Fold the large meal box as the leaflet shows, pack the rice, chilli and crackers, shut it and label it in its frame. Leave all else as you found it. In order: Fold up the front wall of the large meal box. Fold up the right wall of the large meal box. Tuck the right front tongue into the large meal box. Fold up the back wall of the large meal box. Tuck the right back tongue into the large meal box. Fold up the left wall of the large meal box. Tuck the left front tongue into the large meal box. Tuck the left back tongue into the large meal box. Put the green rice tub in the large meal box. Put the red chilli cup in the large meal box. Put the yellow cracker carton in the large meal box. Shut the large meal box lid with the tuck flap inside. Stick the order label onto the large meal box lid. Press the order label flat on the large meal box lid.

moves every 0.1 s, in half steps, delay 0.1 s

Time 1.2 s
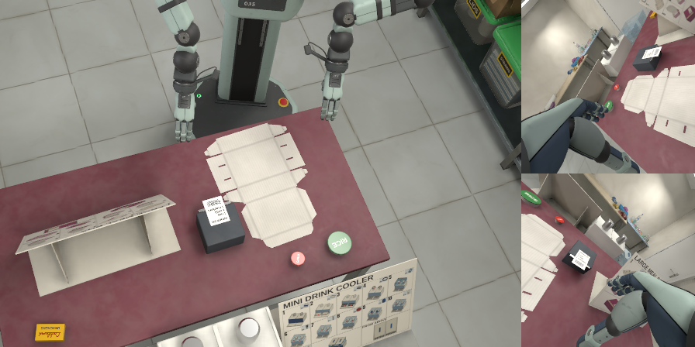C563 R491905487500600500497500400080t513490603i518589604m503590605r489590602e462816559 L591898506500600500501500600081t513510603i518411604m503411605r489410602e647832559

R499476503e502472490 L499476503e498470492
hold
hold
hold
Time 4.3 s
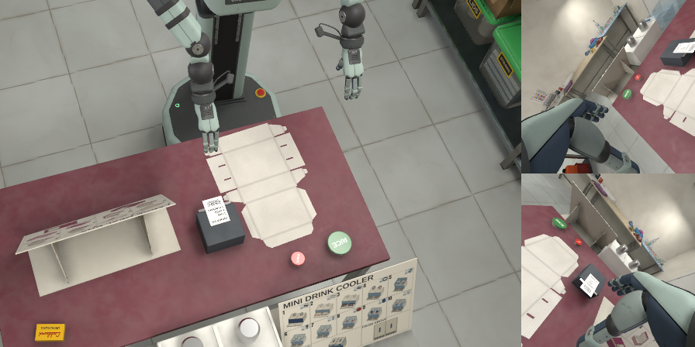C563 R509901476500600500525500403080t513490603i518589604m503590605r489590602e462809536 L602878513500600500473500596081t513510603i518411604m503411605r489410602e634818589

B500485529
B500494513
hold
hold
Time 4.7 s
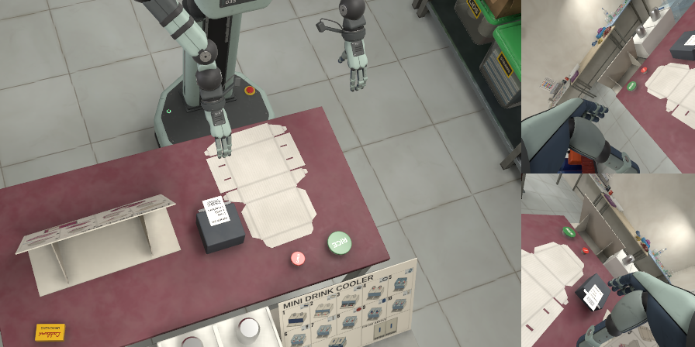C563 R516901473500600500534500406080t513490603i518589604m503590605r489590602e463809529 L605878519500600500464500593081t513510603i518411604m503411605r489410602e630818598

hold
hold
hold
R512536503501494497500 L487540501491504504500t500499501i500502501m500502500r500502500
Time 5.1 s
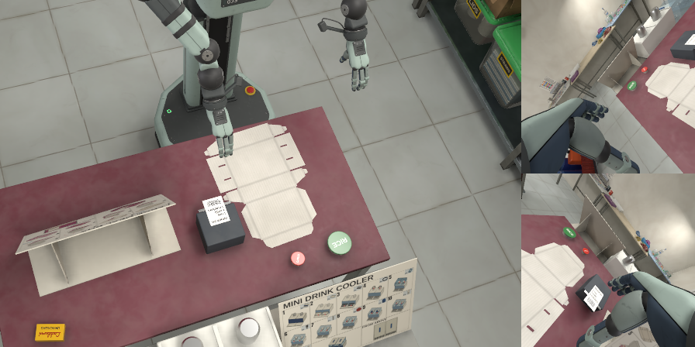C563 R517901474499600500534500406080t513490603i518589604m503590605r489590602e463809529 L606879519499600500464500593081t513510603i518411604m503411605r489410602e630818598

R529572506500488496500 L481584502481508511500t500495501i500505501m500505500r500505500
R538590507499488494500 L479604503478508514500t500492501i500508501m500509500r500509500
R540588506501488493500 L479602503478508514500t500490501i500510500m500510500r500510500
R536586507501486493500 L476600505477508513500t500489500i500510500m500511500r500511500
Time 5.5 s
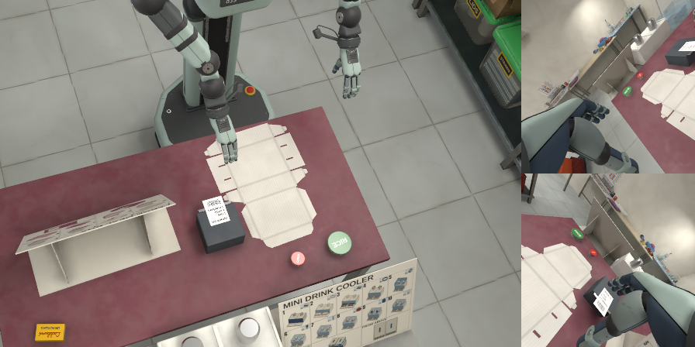C563 R522914474502600500540499408080t513490603i518589604m503590605r489590602e467816522 L602893519493599490468508594078t513506604i518416605m503415605r490415602e636827599

R535584508499486494500 L474598505477508513500t500496500i500501500m500501500r500506500
R535586508499488494500 L474596505477510513500t500483500i500508501m500505500r500506500
R536586507501488493500 L477596502475508514500t500499500i500503500m500502500r500501500
R534582506501488493500 L478594501477508513500t500498500m500505500r500503500
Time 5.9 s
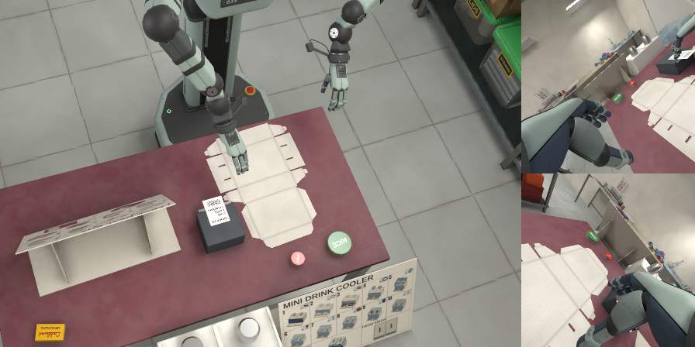C563 R530933475506600501549498413080t513490603i518589604m503590605r489590602e474830513 L596915518483595475473520594060t513496605i518423606m503422605r490425602e644846600

R531578505499488494500 L481590502479506512500t500500499i500498500m500501500
R520552504499492494500 L472582506477508513500t501485499i500505500m500504500e499600498
L459576512475508512500t500501500i500501500m500502500e490598483
L442560522475508512500t500504500
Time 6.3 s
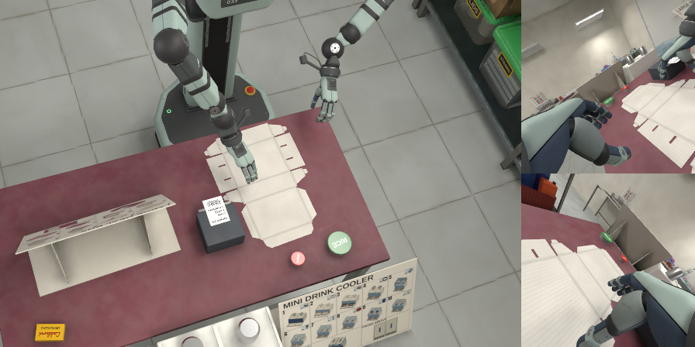C563 R537949476510599503556496417080t513490603i518589604m503590605r489590602e479844508 L591935519473588462476532592050t513490604i518427606m503426605r490427602e646867602

L426544532475508512500
L417534536475508512500
R498500501 L412528538475508514500
L410524539475508514500
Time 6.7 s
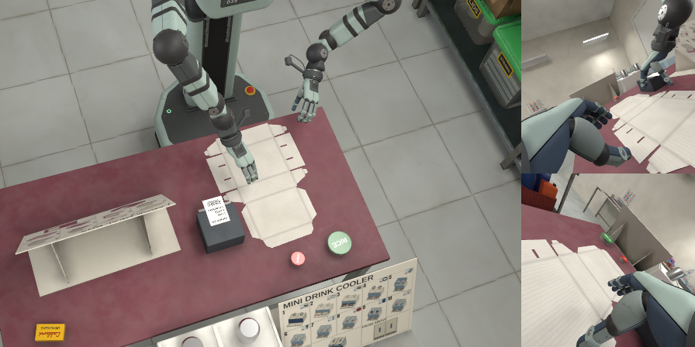C563 R537949476511599502556496417080t513490603i518589604m503590605r489590602e479844508 L576946525463578450478545586052t513493604i518428606m503428605r490428602e640887596

L407524543475508512500e442602507
L407524543476508511500e439602535
L411524541479508512500e438590546
L441516529484504509500e455558532
